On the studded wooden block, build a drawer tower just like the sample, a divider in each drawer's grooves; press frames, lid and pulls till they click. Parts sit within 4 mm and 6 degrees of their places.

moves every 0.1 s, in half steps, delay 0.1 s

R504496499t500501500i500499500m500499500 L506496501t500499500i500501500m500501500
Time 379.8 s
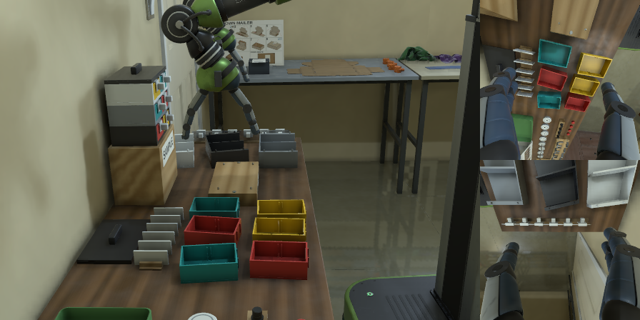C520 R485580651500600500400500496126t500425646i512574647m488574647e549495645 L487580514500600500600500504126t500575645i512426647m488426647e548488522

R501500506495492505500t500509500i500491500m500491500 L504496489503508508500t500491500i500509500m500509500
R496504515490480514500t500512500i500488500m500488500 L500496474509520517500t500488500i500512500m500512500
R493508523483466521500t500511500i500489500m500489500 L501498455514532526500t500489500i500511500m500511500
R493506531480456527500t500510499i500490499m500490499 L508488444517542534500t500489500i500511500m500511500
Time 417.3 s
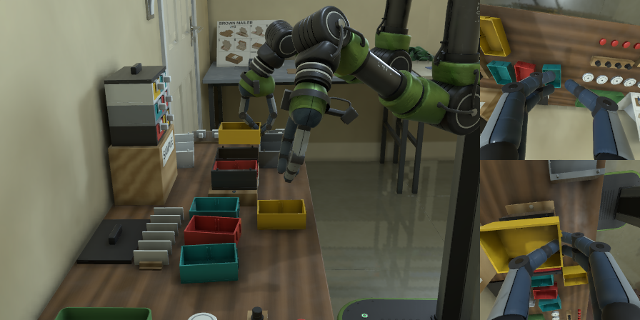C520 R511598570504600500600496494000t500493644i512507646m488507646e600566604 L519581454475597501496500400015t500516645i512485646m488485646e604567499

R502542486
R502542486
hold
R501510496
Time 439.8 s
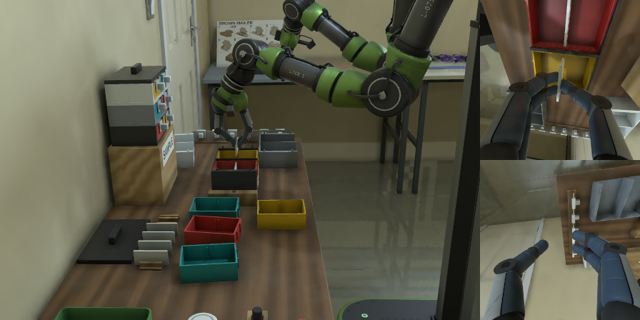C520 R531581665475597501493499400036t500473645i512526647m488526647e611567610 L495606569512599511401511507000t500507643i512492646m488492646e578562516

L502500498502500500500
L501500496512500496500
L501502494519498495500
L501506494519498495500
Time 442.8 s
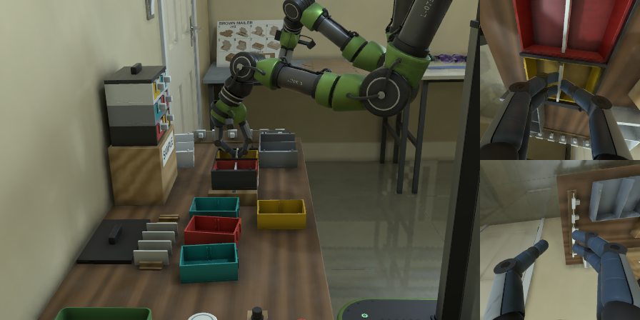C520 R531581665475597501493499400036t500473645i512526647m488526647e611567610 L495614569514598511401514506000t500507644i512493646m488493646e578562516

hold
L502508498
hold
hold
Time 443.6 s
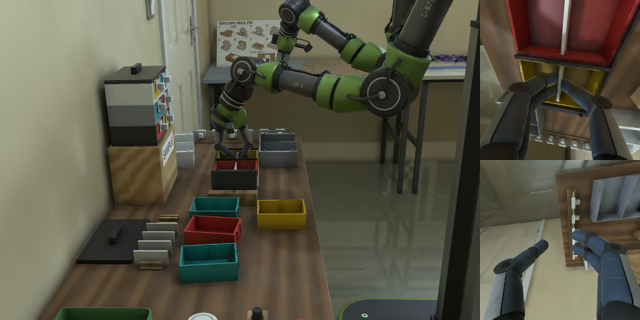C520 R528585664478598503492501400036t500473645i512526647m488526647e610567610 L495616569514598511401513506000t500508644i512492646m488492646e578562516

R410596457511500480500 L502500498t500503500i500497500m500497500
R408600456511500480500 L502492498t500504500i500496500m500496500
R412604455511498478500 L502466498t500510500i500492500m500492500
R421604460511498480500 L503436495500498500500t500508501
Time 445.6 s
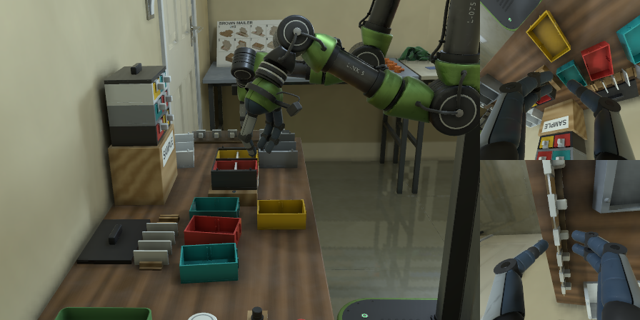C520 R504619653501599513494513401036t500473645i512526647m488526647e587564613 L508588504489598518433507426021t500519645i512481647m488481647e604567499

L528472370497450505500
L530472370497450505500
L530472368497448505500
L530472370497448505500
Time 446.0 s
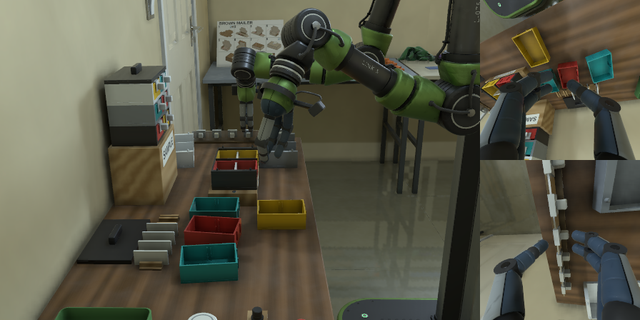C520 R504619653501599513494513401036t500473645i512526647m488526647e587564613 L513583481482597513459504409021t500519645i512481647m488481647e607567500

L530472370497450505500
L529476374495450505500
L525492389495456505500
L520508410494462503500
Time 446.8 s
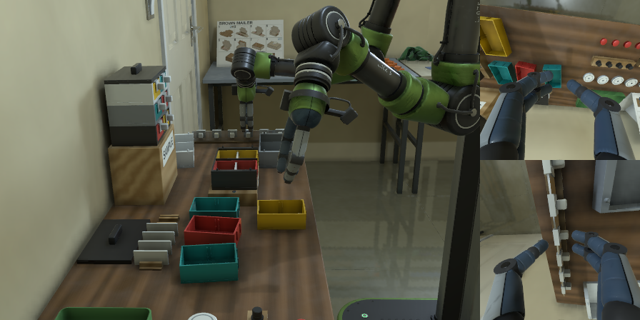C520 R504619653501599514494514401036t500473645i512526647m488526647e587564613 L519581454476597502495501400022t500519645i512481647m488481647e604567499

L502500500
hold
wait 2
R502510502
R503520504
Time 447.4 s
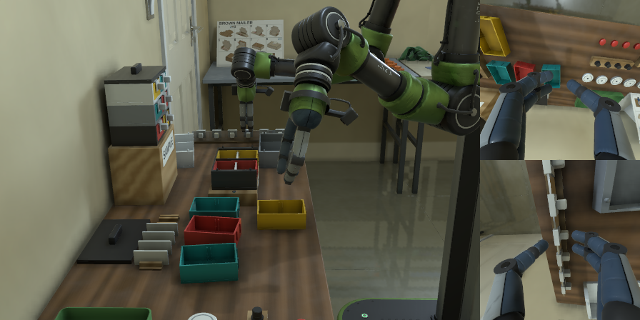C520 R504619653501599514494514401036t500473645i512526647m488526647e587564613 L519581453475597502496501400022t500519645i512481647m488481647e604567499

R503530504
R503532504
R502524502
hold
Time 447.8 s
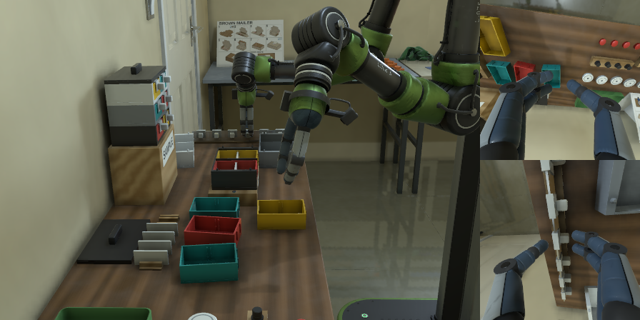C520 R504623653501599514494514401036t500473645i512526647m488526647e587564614 L519581453475597502496501400022t500519645i512481647m488481647e604567499

R502504500
hold
hold
R502500500502498500500t500504500i500495500m500495500
R502502500
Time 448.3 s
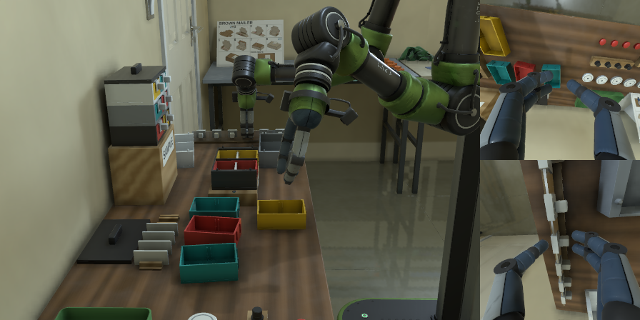C520 R504624653501599514494514401036t500473645i512526647m488526647e587564614 L518581453475597502496501400022t500519645i512481647m488481647e604567499

Rt500504500i500495500m500495500
Rt500504500i500495500m500494500
Rt500504500i500495500m500495500
Rt500504500i500495500m500494500
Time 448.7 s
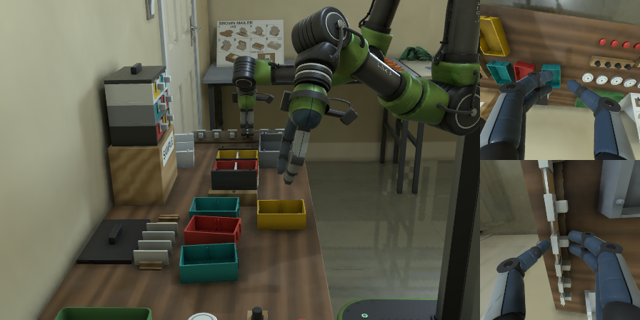C520 R504625653501599514495514401026t500478645i512521647m488521647e587564613 L518581453475597502496501400022t500519645i512481647m488481647e604567499

Rt500504501i500499500m500499500
Rt500506498i500494498m500494498
Rt500518492i500485494m500485494
R502494500t500528484i500475489m500476489
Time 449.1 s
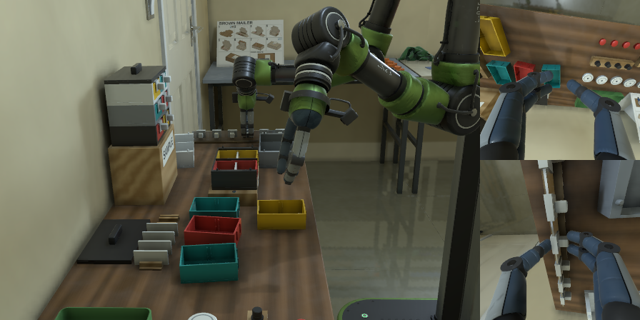C520 R504625653501599514495514401020t500481646i512519647m488518647e587564613 L519581453475597502496501400022t500519645i512481647m488481647e604567499

R502468500500496500500t500529483i500473487m500475488
R503436491500490500500t500529484i500471487m500481492
R503412469498478500500i500470486m500491497
R505404443498464500500
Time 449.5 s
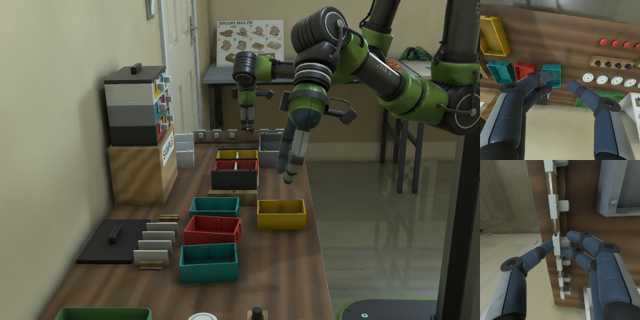C520 R504619653500599514498514401010t500485643i512519647m488506643e588564613 L518581454476597501496500400022t500519645i512481647m488481647e604567499

R506412418498456500500t500526486i500469485
R507426400498450500500
R507440386498448498500
R510452379498448498500
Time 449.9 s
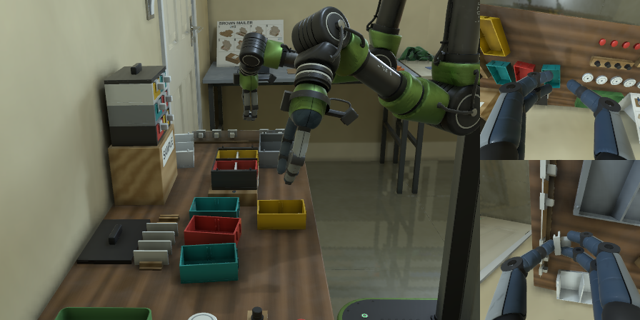C520 R504606640497599513521513403010t500486643i512519647m488507643e594565611 L519581453475597502496501400022t500519645i512481647m488481647e604567499

R509460375496448499500i500468484
R511466373496448499500
R510472371496448499500
R510476369498448498500
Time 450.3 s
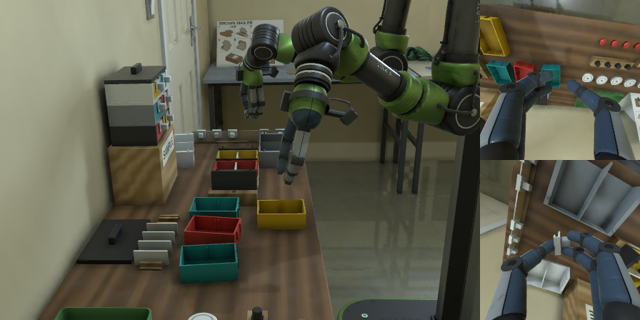C520 R505600620495599511548512413010t500486643i512519647m488507643e600566608 L519581453475597502496501400022t500519645i512481647m488481647e604567499

R508482369498448498500
R508488369498448498500
R508496369496448499500
R510502369496448499500
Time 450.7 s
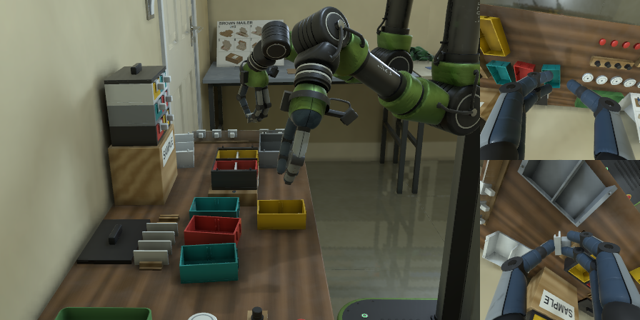C520 R506597599493599509570511430009t500486643i512519647m488507643e602566607 L518581453475597502496501400022t500519645i512481647m488481647e604567499

R510508369496448499500t500524487m500487495
R508514369498448498500i500476488
R508518369497448496500
R508522369497448496500
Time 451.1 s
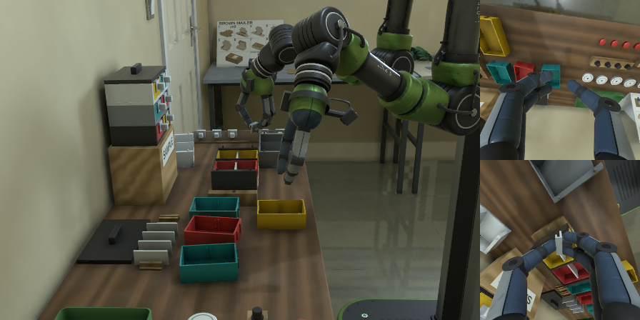C520 R507598578492600505587510452006t500488642i512514645m488508644e602566605 L519581453475597502496501400022t500519645i512481647m488481647e604567499

R508524371497448496500
R509528375498448498500
R507536392498452498500
R507542414496460499500
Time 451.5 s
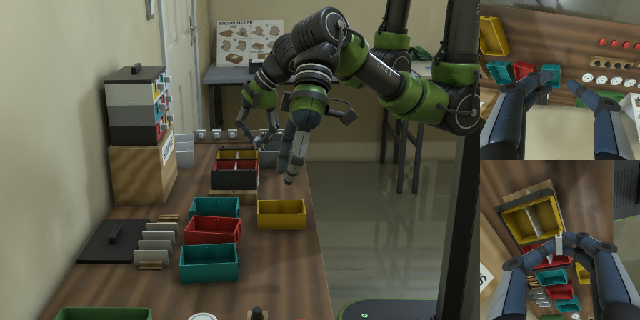C520 R508603557493600503597508479006t500488642i512514645m488508644e599566601 L518581453475597502496501400022t500519645i512481647m488481647e604567499

R506534446498472498500
hold
R501508492498494500500i500475487
R502502500
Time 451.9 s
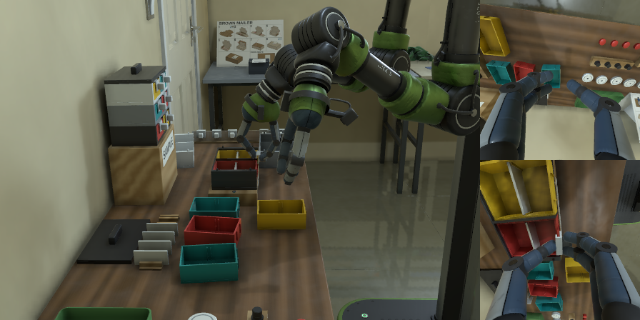C520 R509608549493600502600507494006t500488642i512514645m488508644e598565599 L518581453475597502496501400022t500519645i512481647m488481647e604567499

hold
hold
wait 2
R498500498505496495500
R495502497512494488500
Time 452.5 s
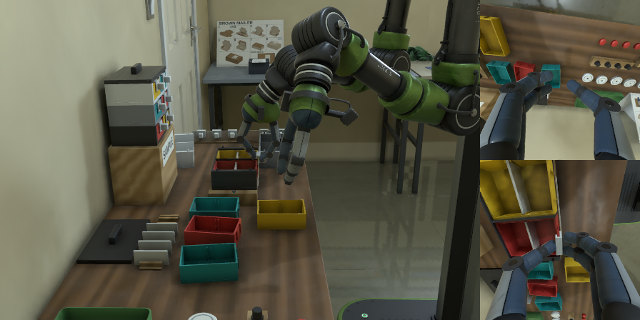C520 R509608548493600501600507494006t500488642i512514645m488508644e598565599 L519581453475597502496501400022t500519645i512481647m488481647e604567499

R493502495520492485500
R495502495522490482500
R495506497
R500510500509496493500
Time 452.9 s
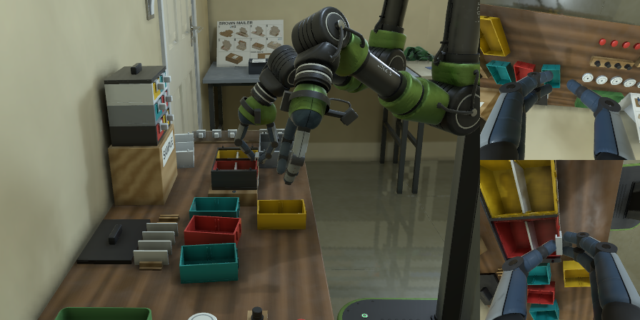C520 R508609548500600509600500498006t500488642i512514645m488508644e593564595 L518581453475597502496501400022t500519645i512481647m488481647e604567499

R500510500
R500506498498500500500
R500504502484500500500
R501504506472500502500t500523488i500474486m500487495
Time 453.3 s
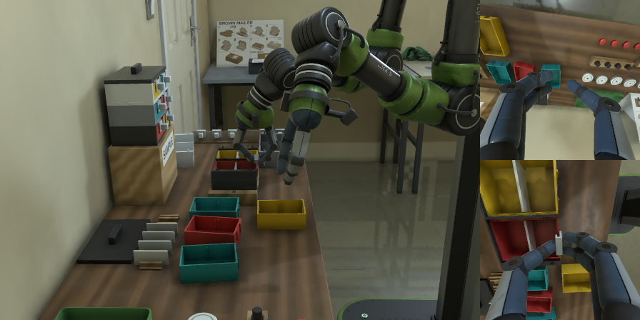C520 R508610548503599513600497500006t500488642i512513645m488508644e591563594 L519581453475597502496501400022t500519645i512481647m488481647e604567499

R502504510474500502500
R501504508
hold
R503502504496500501500
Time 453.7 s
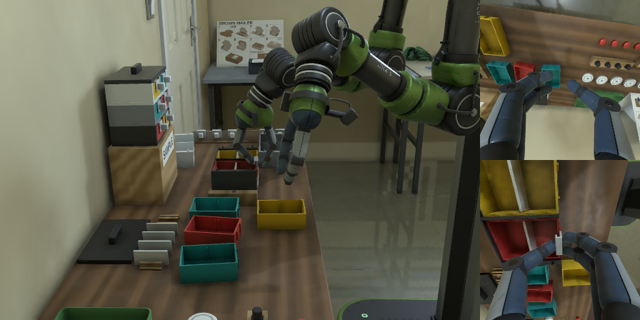C520 R508611548502600501600498500006t500488642i512513645m488508644e594565597 L519581453475597502496501400022t500519645i512481647m488481647e604567499

hold
hold
hold
hold
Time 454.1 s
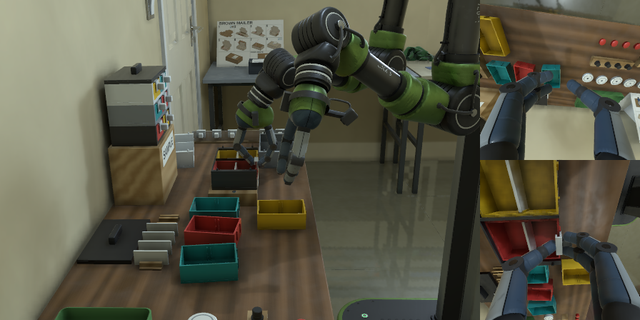C520 R508611548502600499600498500006t500488642i512513645m488508644e595565598 L518581453475597502496501400022t500519645i512481647m488481647e604567499

hold
R500502502
R500504502
R500510502
R500512502
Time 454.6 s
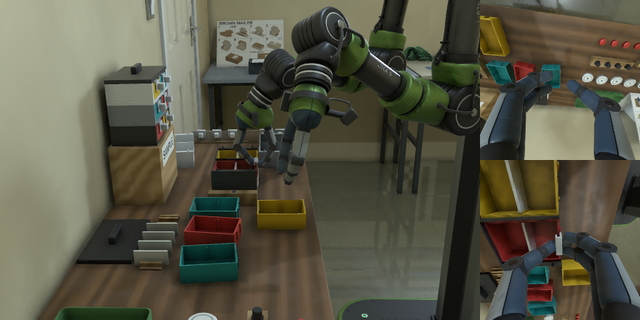C520 R508612548502600499600498500006t500488642i512513645m488508644e595565598 L518581453475597502496501400022t500519645i512481647m488481647e604567499

R500516502
R500516502
hold
hold
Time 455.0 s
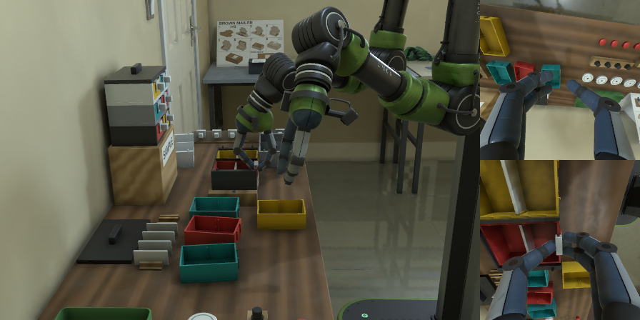C520 R507614548502600499600498500006t500488642i512514645m488508644e595565598 L519581453475597502496501400022t500519645i512481647m488481647e604567499

R500502500i500473485m500488496
L502498502
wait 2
R502500502500500500500t500512495i500486494m500494498
Rt500499500i500499500m500499500
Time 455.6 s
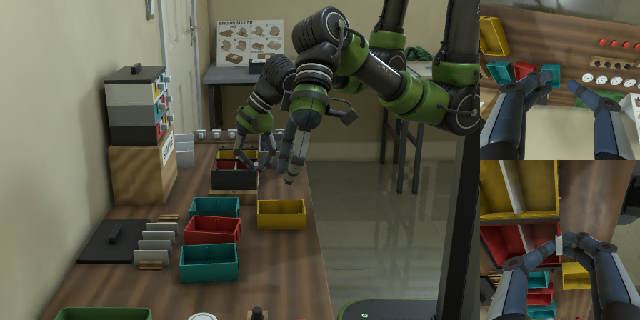C520 R507615548502600499600498500006t500488642i512514645m488508644e595565598 L519581453475597502496501400022t500519645i512481647m488481647e604567499

Rt500499500i500501500m500501500
R500500502t500498500i500503500m500503500
R500500502t500497500i500504500m500505501
Rt500492501i500508501m500513502
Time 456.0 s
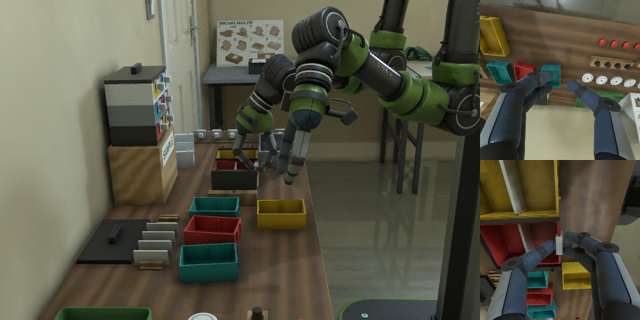C520 R507615548502600499600498500010t500486643i512516645m488509643e595565598 L519581453475597502496501400022t500519645i512481647m488481647e604567499

Rt500491502i500509501m500516503
Ri500510501m500518503
Rt500496501i500507501m500517503
Rt500497501i500504501m500516503
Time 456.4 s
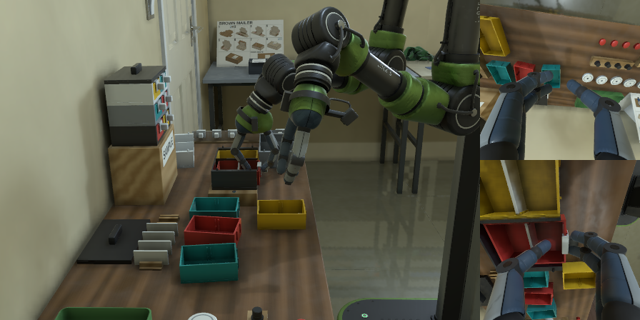C520 R507615548502600499600498500029t500477645i512526646m488520645e594565598 L519581453475597502496501400022t500519645i512481647m488481647e604567499

Rm500514503
R502500502m500513503
R502498502i500497500
Ri500496500m500512503
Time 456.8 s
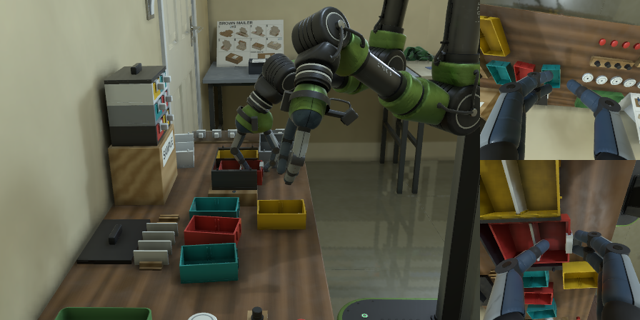C520 R507614548502600499600498500036t500475645i512530647m488524646e594565598 L519581453475597502496501400022t500519645i512481647m488481647e604567499

R504492501i500494500
R504482501i500493500
R512472502501502504500i500491499
R526468500502508512500i500490498
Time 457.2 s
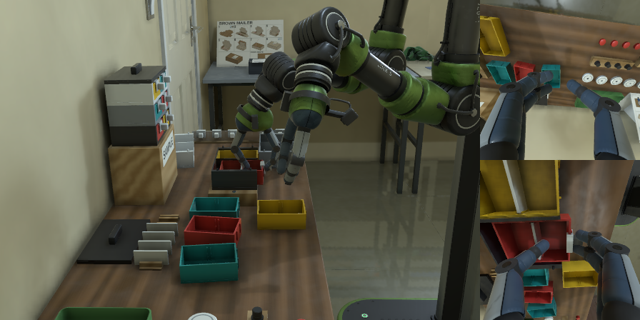C520 R507613548502600499600498500037t500475645i512532648m488526647e595565598 L519581453475597502496501400022t500519645i512481647m488481647e604567499

R536472500502510516500i500488498m500510502
R538484498i500487497
R528496500i500485497m500509502
R518510499i500484497
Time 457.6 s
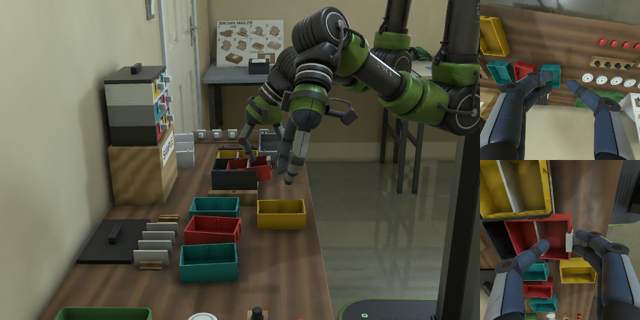C520 R512609548495600500600505496037t500475645i512531648m488526647e599566600 L519581453475597502496501400022t500519645i512481647m488481647e604567499

R506516501i500484496
R502520502i500484496
R498522502i500484495
R498524502i500483495
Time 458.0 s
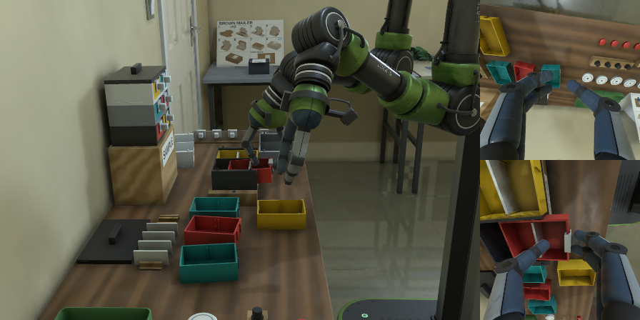C520 R513612548495600500600505496034t500475645i512529648m488523647e601566601 L518581453476597502496501400022t500519645i512481647m488481647e604567499

R498520502i500483495
Ri500483495m500513502
R500508502m500514502
Ri500484494m500515502
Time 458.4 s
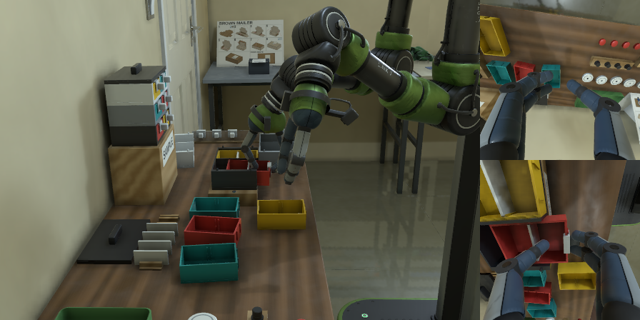C520 R513614548495600500600505496032t500475645i512526647m488521646e600566601 L519581453475597502496501400022t500519645i512481647m488481647e604567499

Ri500484495m500516503
Rm500518503
hold
Rm500520503
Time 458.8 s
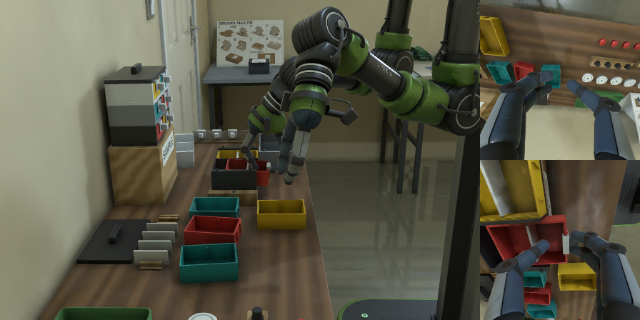C520 R513615548495600500600505496031t500475645i512525646m488520645e600566601 L519581453475597502496501400022t500519645i512481647m488481647e604567499

Rm500520504
Rm500521504
Rm500522504
R496500501
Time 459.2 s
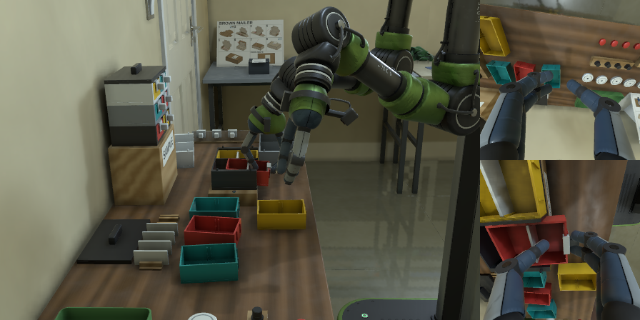C520 R513615548495600500600505496031t500475645i512525646m488521646e600566601 L519581453475597502496501400022t500519645i512481647m488481647e604567499

R488498502m500522503
R480498501i500484495m500523503
R474498502
R472500502m500523503
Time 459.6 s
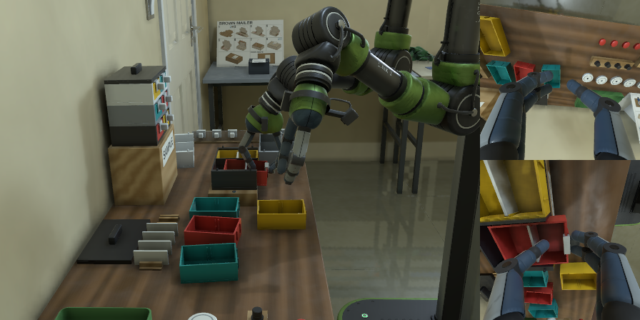C520 R511615548495600500600505496032t500475645i512526647m488522646e599566600 L519581453475597502496501400022t500519645i512481647m488481647e604567499

R474500504i500483495m500524503
R476500504
R480502503m500524503
R486502502i500482494m500524503
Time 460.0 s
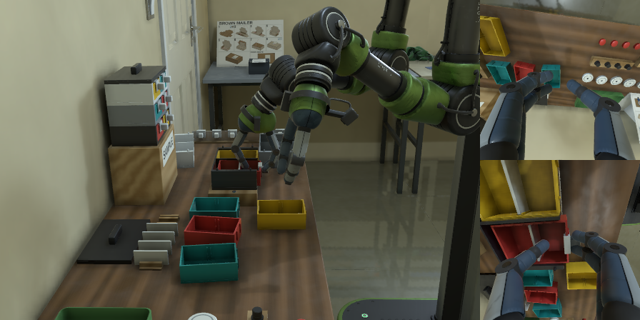C520 R507614548495600500600505496033t500475645i512527647m488523646e596565599 L519581453475597502496501400022t500519645i512481647m488481647e604567499

Ri500481494m500524503
R496504503m500524503
Ri500480494
hold
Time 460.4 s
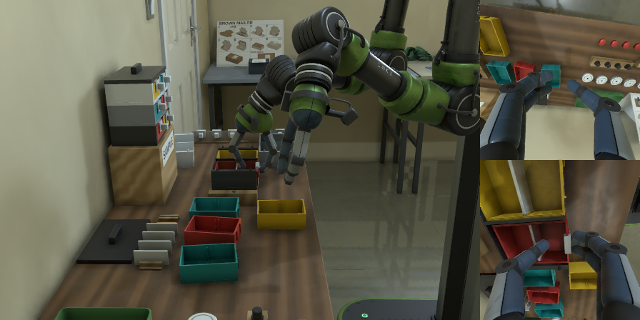C520 R505614548495600500600505496034t500475645i512527647m488524646e595565598 L519581453475597502496501400022t500519645i512481647m488481647e604567499

Ri500479493m500525503
Ri500484495m500518503
Ri500521500m500501500
Ri500524501m500502500
Ri500524501
Ri500524499
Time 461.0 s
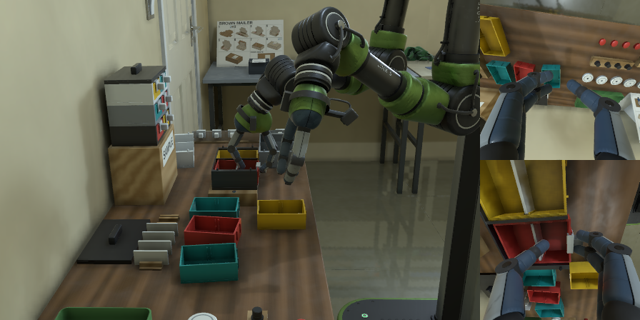C520 R505614548495600500600505496038t500475645i512534647m488527646e595565598 L518581453475597502496501400022t500519645i512481647m488481647e604567499

Ri500524499m500495500
Ri500524499m500492501
Ri500524499m500487500
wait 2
Ri500514499m500488498
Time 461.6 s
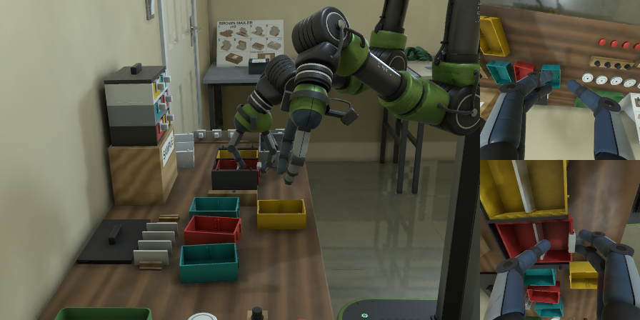C520 R505614548495600500600505497039t500476645i512536647m488528648e595565598 L519581453475597502496501400022t500519645i512481647m488481647e604567499

Ri500521499m500484497
Ri500524498
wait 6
R502504502508502501500
R504504501516502500500
R504504501522500499500
R504502501524500498500
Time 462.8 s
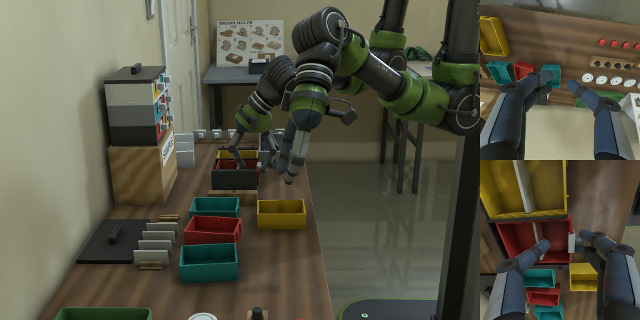C520 R505614548495600504600505497039t500476645i512537647m488527648e594565597 L519581453475597502496501400022t500519645i512481647m488481647e604567499

R503502504518502499500
R503502504
Ri500524498
hold
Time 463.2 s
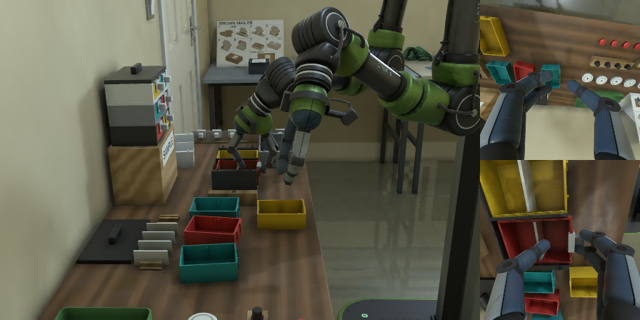C520 R505614548495599512600505497040t500476645i512537648m488527648e592564595 L519581453475597502496501400022t500519645i512481647m488481647e604567499

hold
Rm500486498
Ri500524498m500485498
hold
hold
Ri500524498
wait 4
R502502502502490500500
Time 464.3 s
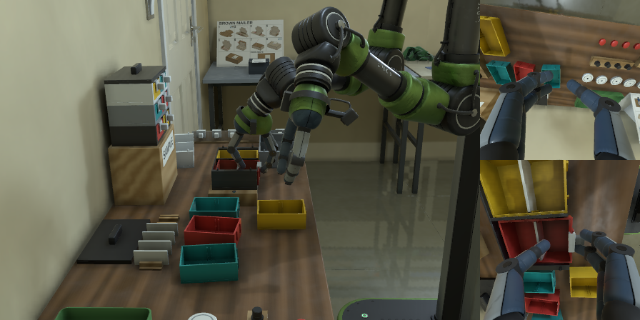C520 R505614548495599512600505497041t500476645i512541648m488527648e592564594 L519581453475597502496501400022t500519645i512481647m488481647e604567499

R501500494500478500500i500509500
R499498492498470500500m500491498
R499498492498466500500m500490498
R500498490498466502500m500490497
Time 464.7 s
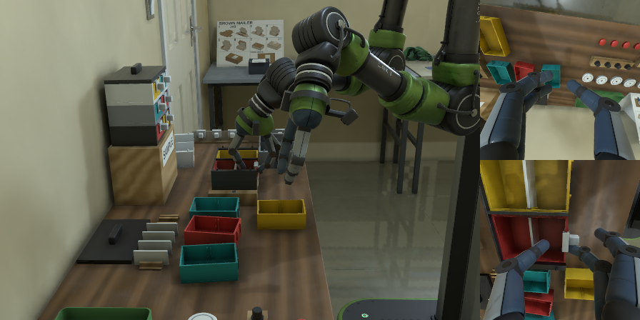C520 R505614547495599512600504508047t500475645i512560648m488518647e593564595 L519581453475597502496501400022t500519645i512481647m488481647e604567499

R500498490498464502500m500489497
R500498490498464502500m500490497
R501496492500466502500
R501496494500476502500
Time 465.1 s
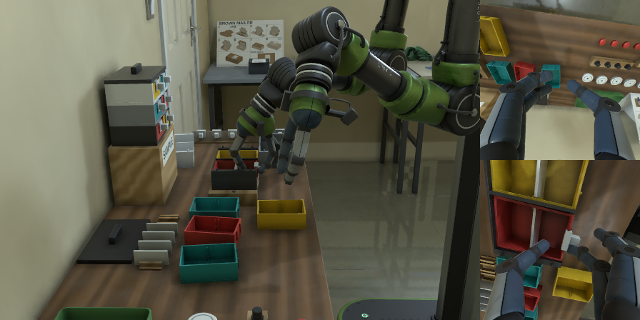C520 R505614546492599511596505527046t500475645i512559648m488516647e595565597 L519581453475597502496501400022t500519645i512481647m488481647e604567499

hold
hold
hold
R498498500498498500500
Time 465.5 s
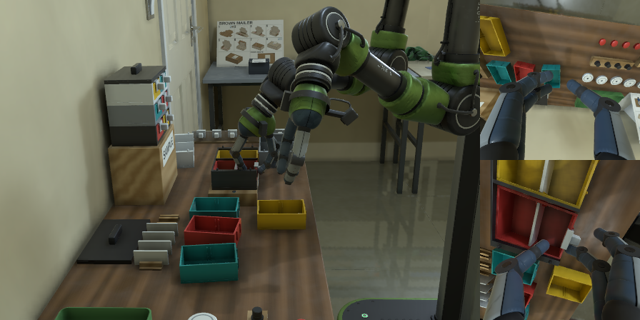C520 R505614545491599510594505534045t500475645i512559648m488514647e596565598 L519581453475597502496501400022t500519645i512481647m488481647e604567499

hold
hold
hold
R502494498i500500499m500499500
R504492497i500492499m500499500
